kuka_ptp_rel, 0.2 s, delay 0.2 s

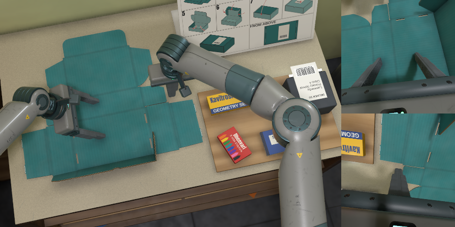R joints 94 19 -103 66 -80 80 -134, 742 -124 33, -1 3 -100, 1 100 3, 0. L joints 100 28 -122 76 -43 50 -66, 714 108 19, -1 -50 -86, -100 1 0, 100. Torso joints 585. Base. Camera 255 -6 1324, 31 -7 -95, -22 -97 0

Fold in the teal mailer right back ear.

R: PTP_REL {A1 0.03, A2 0.00, A3 0.02, A4 0.09, A5 -0.01, A6 0.04, A7 0.10}
L: GRIP(100.0)
